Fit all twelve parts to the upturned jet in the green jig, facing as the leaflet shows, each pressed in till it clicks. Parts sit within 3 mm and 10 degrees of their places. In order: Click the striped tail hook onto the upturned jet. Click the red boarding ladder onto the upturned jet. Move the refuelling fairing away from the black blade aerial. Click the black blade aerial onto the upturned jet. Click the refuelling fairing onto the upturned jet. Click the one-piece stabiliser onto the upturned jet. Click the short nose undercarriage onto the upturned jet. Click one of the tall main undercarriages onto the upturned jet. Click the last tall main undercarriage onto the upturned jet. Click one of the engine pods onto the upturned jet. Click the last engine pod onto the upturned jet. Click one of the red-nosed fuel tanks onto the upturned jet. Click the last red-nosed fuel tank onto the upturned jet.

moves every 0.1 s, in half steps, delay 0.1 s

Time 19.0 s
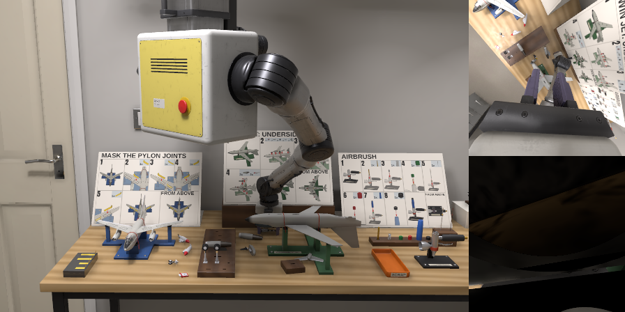C512 R532660652500600501599500487056e564564595 L506537636480596517564500577026e464470688

R498424498498542500500
R496410499498556500500
R496404499500562500500
R493412497500566502500
R487438494498568502500
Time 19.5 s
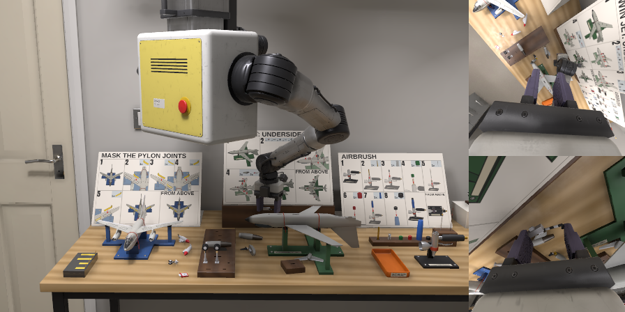C512 R532638652501600501587500450056e575550596 L506537636480597517564500577026e464470688

R487506494498568500500
R489572496500566500500
R491604496500566500500
R495604497500564500500
R498594498502560500500
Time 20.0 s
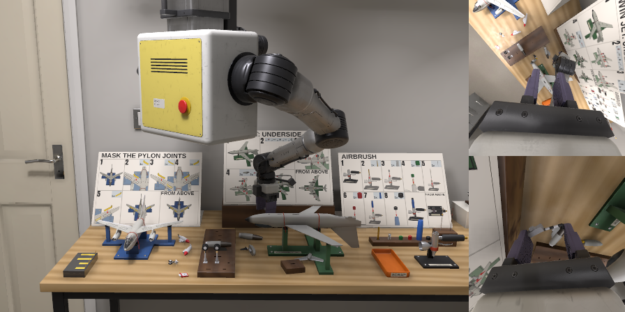C512 R529643651501600500540500408056e572557594 L506537636480597517564500577026e464470688

R498582498502550500500
R500554498500530498500
R500528500
R500512502
R500508500
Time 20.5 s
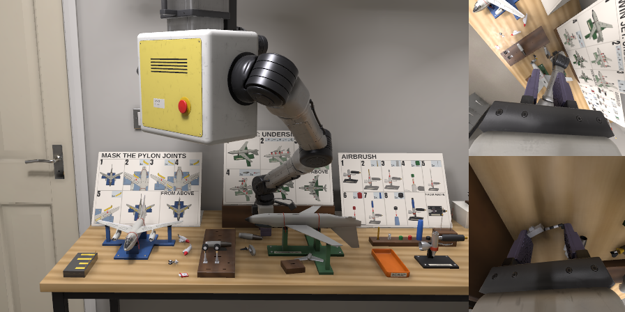C512 R529661650502600500505499400056e562569592 L506537636480596517564500577026e464470688

hold
hold
hold
R500500500500500502510
R500500500500500502509
hold
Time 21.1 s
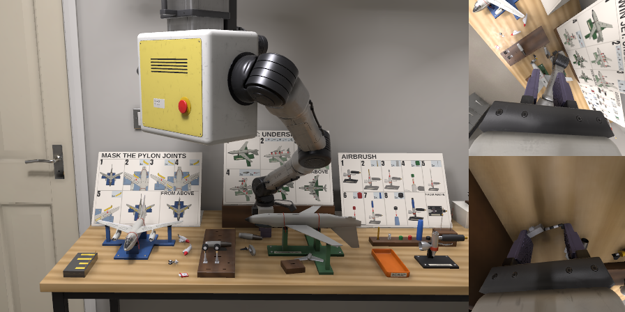C512 R529662650501600500505500400057e562570592 L506537636480597517564500577026e464470688

hold
R500496500
R500472500
R502450500502496498500
R504448499500480500500
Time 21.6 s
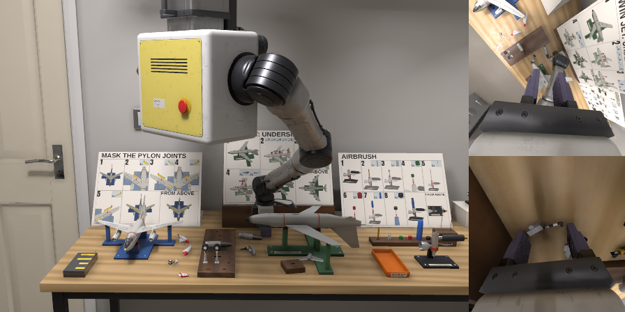C512 R528660650501600500505500400065e563568592 L506537636480597517564500577026e464470688

R502460498498460502500
R505470495498448502500
R507476495500450500500
R505486495500470500500
hold
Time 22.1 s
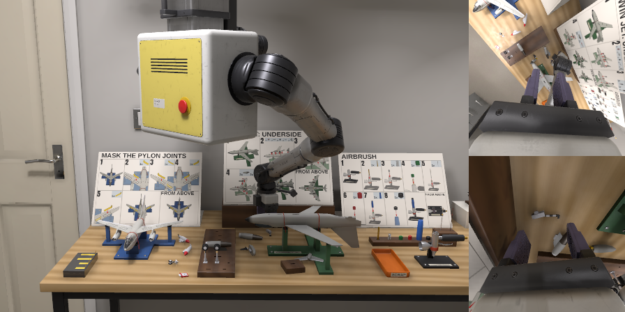C512 R530649649500600500539500408065e571560593 L506537636480597517564500577026e464470688

R500500500500498500500
R500500500
R500502500
R502520500498500502500
R500538500
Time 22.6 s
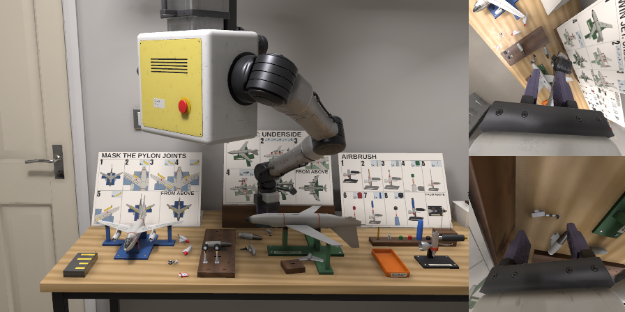C512 R530649649500600500544500410065e571560593 L506537636480597517564500577026e464470688

R498546500
R498542500
R500534500
R502526500
R500518500
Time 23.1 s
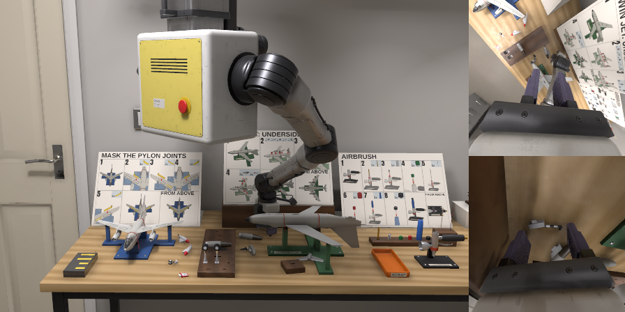C512 R530659649499600499544500410065e565566592 L506537636480596517564500577026e464470688

R498512500
R500506500
R500502500
hold
hold
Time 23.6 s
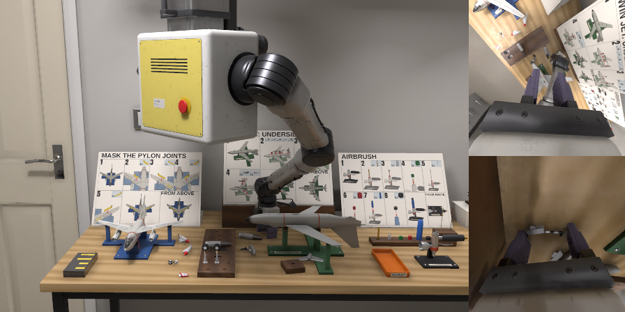C512 R530662649499600500544500410065e563568592 L506537636480597517564500577026e464470688

R500500500500500500494 L500500500500500500494
hold
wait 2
R500500500500500500494 L500500500500500500495
hold
R500500500500500500494
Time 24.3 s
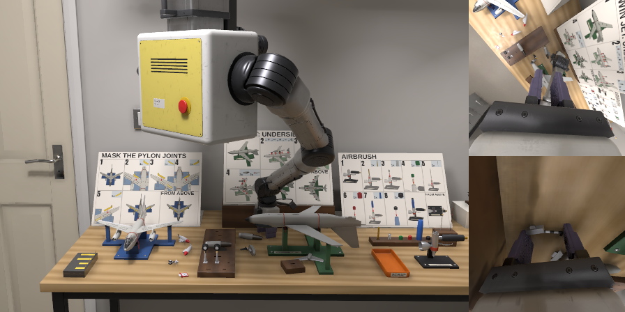C512 R530662649499600500544500410055e563568592 L506537636480597517564500577018e464470688

hold
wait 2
R500486500500500502494 L508504490498502498500
R500462500498500502500 L524510473493504493500
R503444491492502510500 L539526458490506490500
R500434476478504526500 L550552448487508486500
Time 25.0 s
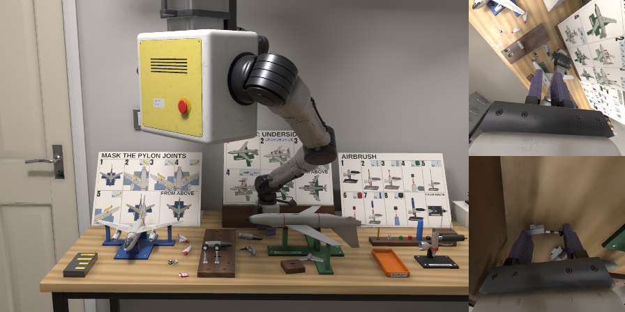C512 R530657649498600499544500410054e568564592 L509539632484598514565500576018e470471687

R498426458469506542500 L551576444486512480500
R499418447463506551500 L546590449484512480500e566556496
R498414435457504555500 L539596456484512480500
R497414429457504556500 L534600463486512478500
R499416427455504557500 L530602466486512478500
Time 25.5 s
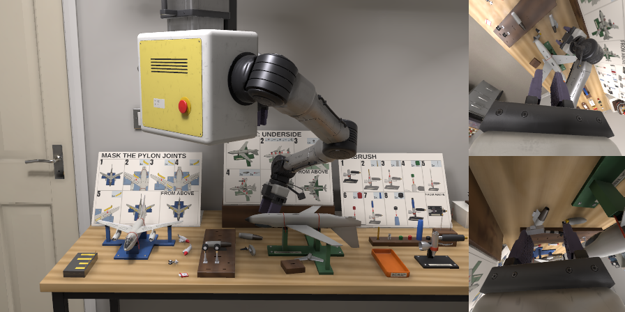C512 R530635636458586470542489410054e583561582 L522561619501600502573498568018e487488686

R503418424455504555500 L529604468486512478500
R503416424455504555500 L526606473486512478500
R505416424453502555500 L524606475486510478500e513602506
R504420430457500553500 L521602480488510478500
R506426442461500546500 L518592485490510479500
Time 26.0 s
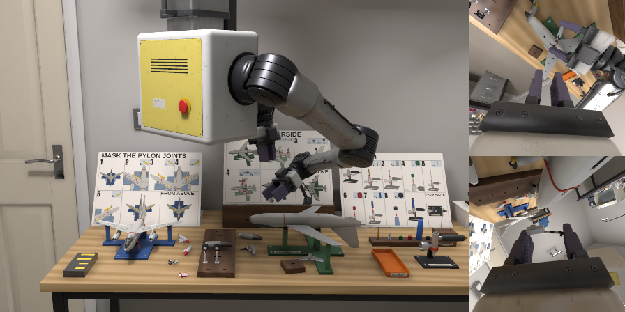C512 R530615618427543448547476415054e590565570 L528587612518598489578492562018e493509687

R505446459470500534500 L512566490493508485500
R503474481 L506532497
hold
hold
hold
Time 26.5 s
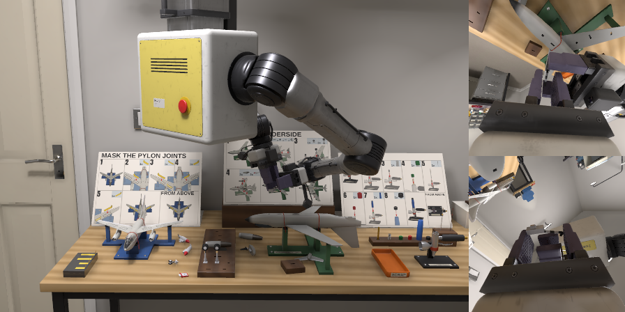C512 R531603609420513442553471420054e592567563 L531601610527595483581487558018e492524687

L504510499
L508520497502500500500
L507524495
L508524497
R500500500 L506520497
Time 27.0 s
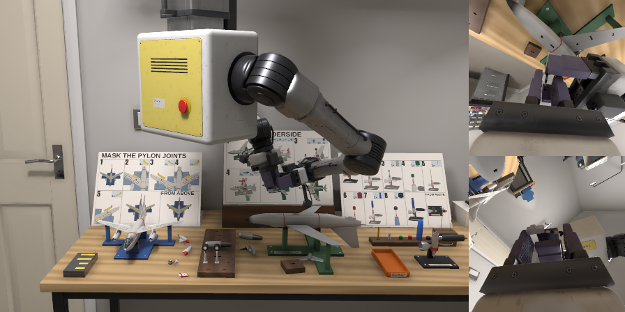C512 R531603609420513442553471420054e592567563 L533605609528595484581486558018e493528686

L506516497
hold
hold
hold
L500500500500500500482
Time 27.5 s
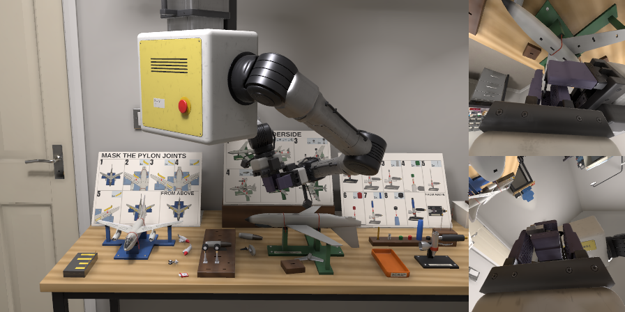C512 R531603609420513442553471420054e592567563 L533608609528595484581486558018e494530685

hold
hold
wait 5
R500500500500500500510
R500500500500500500508
hold
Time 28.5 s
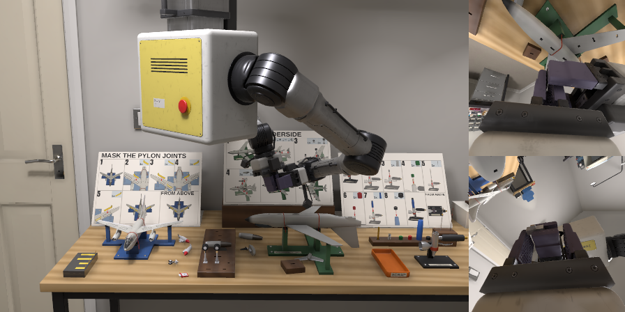C512 R531603609420513442553471420054e592567563 L533608609528595484581486558008e494530685

hold
hold
hold
R509498506
R528496519
R552496517505500493500
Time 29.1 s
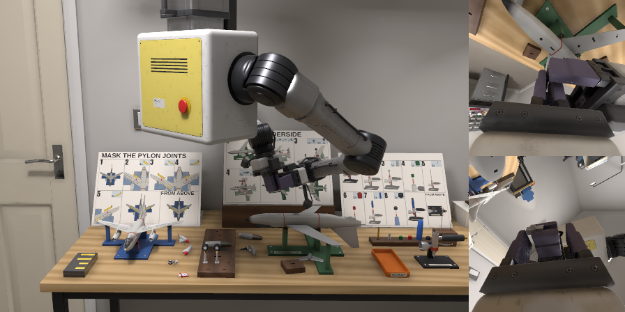C512 R532603609420513442553471420062e592567564 L533608609528595484581486558008e494530685

R573500497516500477500e540458483
R585504466524500465500e561444452
R587506444529500458500e568440425
R581510431533500455500e562442405
R578510423533500455500e554444395
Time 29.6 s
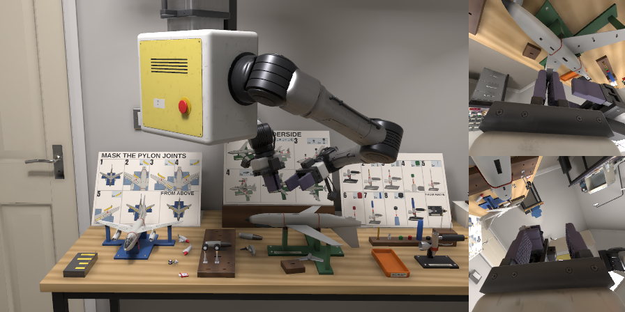C512 R553604603428545448545474415062e606553550 L533608609528595484581486558008e494530685

R575510419531500456500e545446390 L512504500499492504500
R573510418531500456500 L533508502498480511500
R573508418531500456500 L560508503499466514500e538496473
R573508418531500456500 L584506505498454521500e548498463
R572506424531500458500 L598506505498446523500e553506454
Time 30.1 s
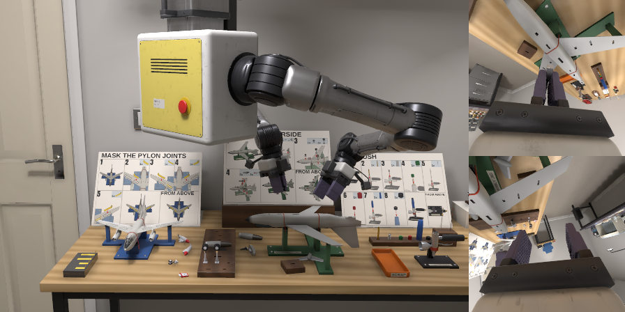C512 R573607581455583468536484408062e614539518 L543609609522597487569494572008e501530680

R565504433528500462500 L603506506500440524500
R547502455518500474500 L603510508504440522500
R523502480508500488500 L603518506506440521500
L591530506506444519500
L570542504507450515500
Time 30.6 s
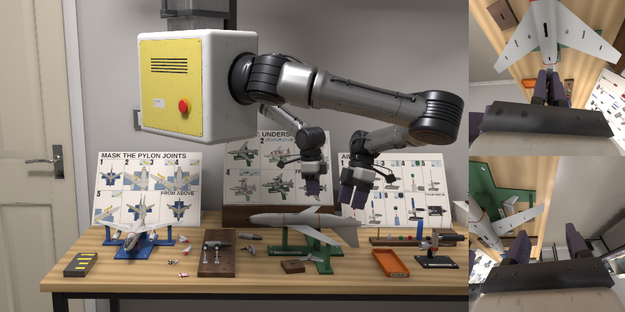C512 R585607569477596484533492406062e613534501 L570613611504600496521503598008e515536663

L541538505506464509500
L517520503505484503500
hold
hold
hold
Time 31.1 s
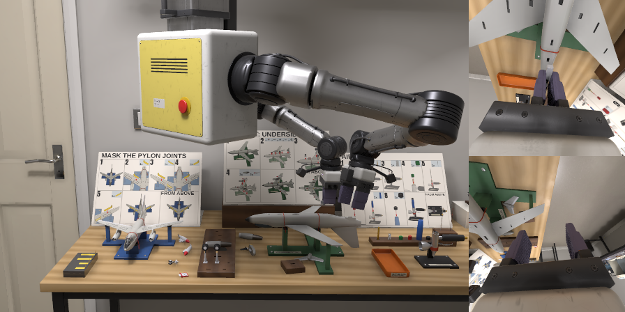C512 R585607569477596484533492406062e613534501 L578619611499600500499500600008e518540656

L500518500500500502500
L502532500e503516485
L500534498498500502500e503516485
L500526498
L500520500
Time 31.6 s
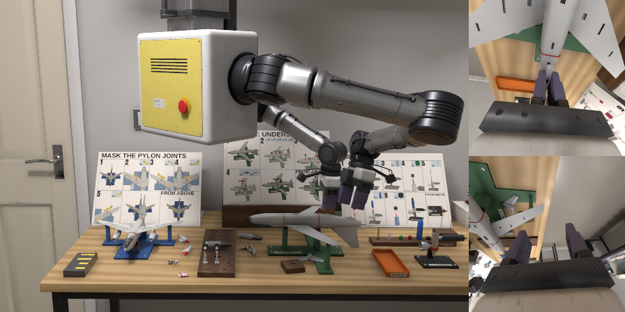C512 R585607569477596484533492406062e613534502 L578624611497600500499500600008e519543654

L500512500
L502506502
hold
L500502500
L498502500
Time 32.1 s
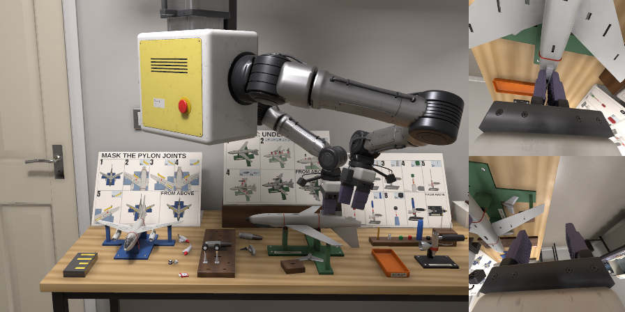C512 R585607569477596484533492406062e613534502 L579627611497600500499500600008e519545652

L498502498
hold
L500502498
L500502500
L500502500
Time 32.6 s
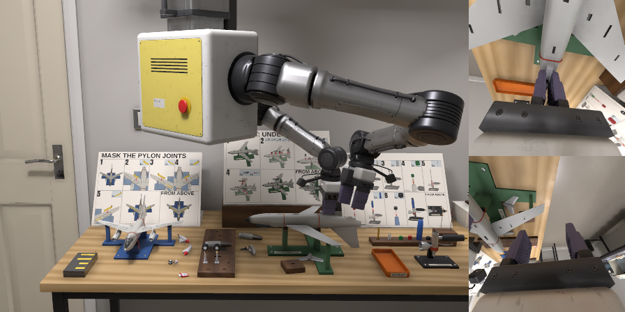C512 R585607569477596484533492406062e613534502 L578628611497600500499500600008e519546652

hold
hold
L500504500
L500508500
L500512500
L500516500
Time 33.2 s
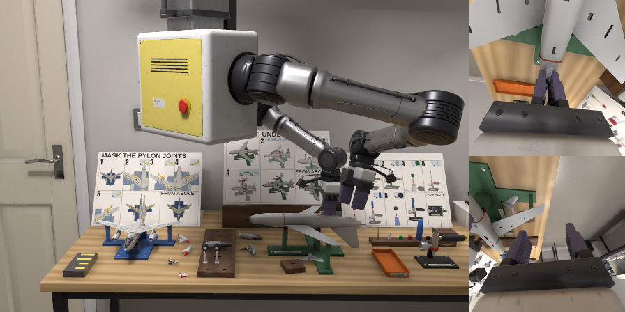C512 R585607569477596484533492406062e613534502 L578628611497600500500500600008e519546652

L500516500
L500516500
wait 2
L500506500
L500498500
L500496500
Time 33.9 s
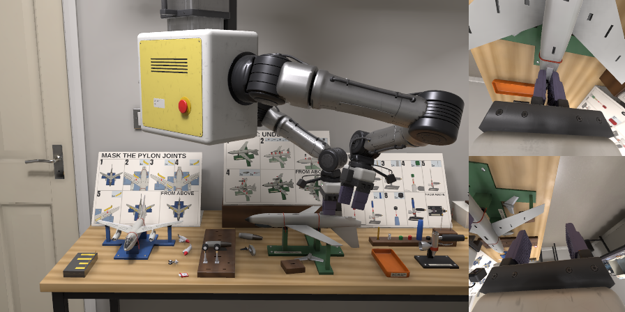C512 R585608569477596484533492406062e613534502 L578628611497600500500500600008e519546652

hold
hold
hold
R500500500
L500494500
hold
hold
L500494500500500502510
L500494500500500502506
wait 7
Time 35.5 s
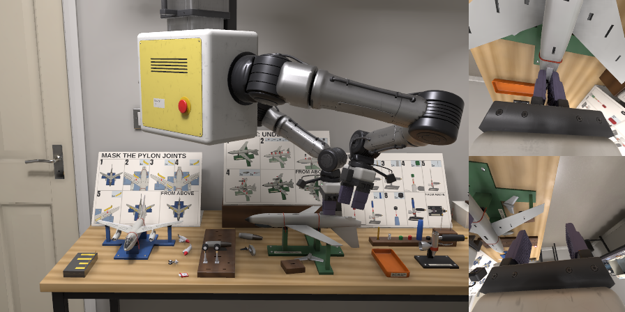C512 R585607569477596484533492406062e613534501 L578628611498600500500500600008e518546652

hold
L496488501
L492466501
L471454509500498500500
L433456520498494502500e470458568
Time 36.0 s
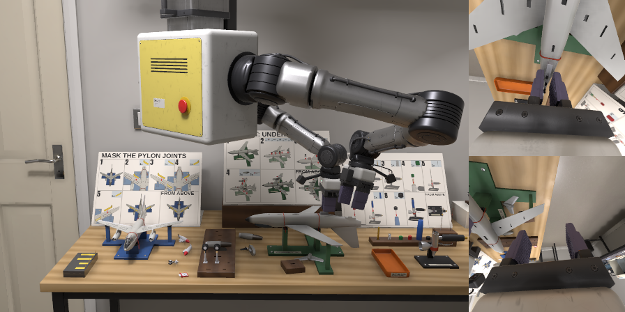C512 R585607569477596484533492406062e613534502 L578624611497600500500500600014e518544654

L403464524499490504500
L389472518499490504500
L386480508497490505500
L384486501497490505500
L385492494499490506500e455492545
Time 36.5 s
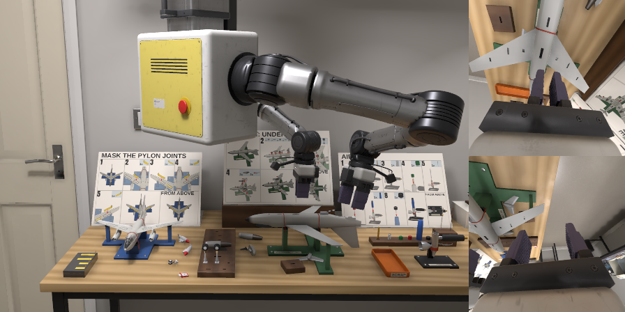C512 R585607569477596484533492406062e613534501 L553614615495600498492501600014e507535673

L384498486499490506500e460498536
L385504480497490505500e461508529
L384508476497490505500
L387512472499490506500
L390516467499490506500
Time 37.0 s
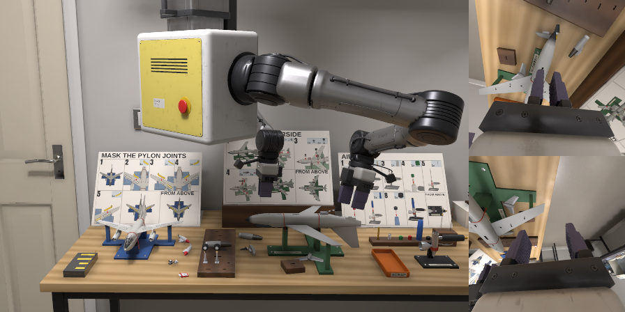C512 R585607569477596484533492406062e613534501 L522614612492600496482503598014e495536683

L394520462499490504500
L395522458499490504500e477556494
L396526454499490504500e479564485
L400530451499490504500e476576478
L405536446499490506500e468590469
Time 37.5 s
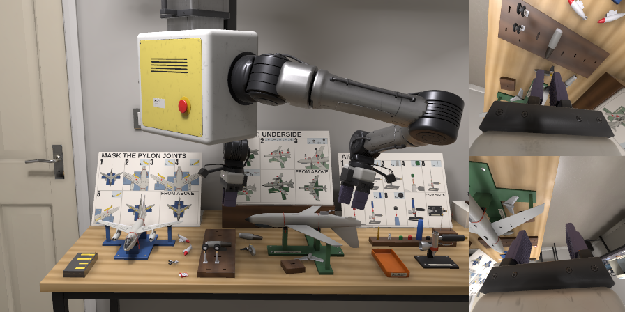C512 R585607569477596484533492406062e613534501 L493620601488599494473503596014e488551682

L410540443499490506500e446606461
L415544436499492504500e422616453
L422550431499492504500e402618442
L434556427499490504500e411604433
L445562422499490504500e436584426
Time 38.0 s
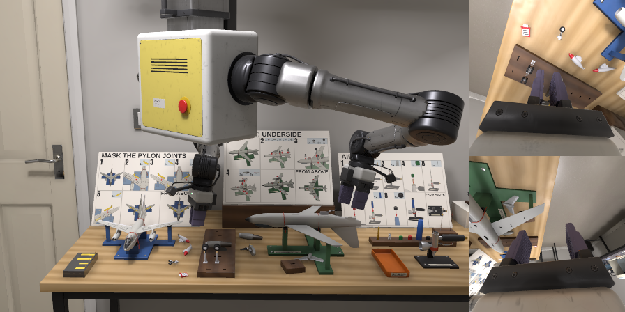C512 R585607569477596484533492406062e613534502 L468633583484598491463502593014e466585666

L464562423499490504500e443572423
L483560426501492504500e456558427
L492546447500494502500e480534445
L500520476
hold
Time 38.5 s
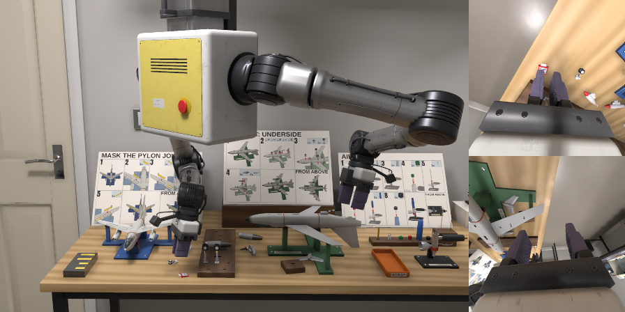C512 R585607568477596484533492406062e613534502 L461647565482598490457501590014e458597651

hold
L500500500
hold
hold
L500504500
hold
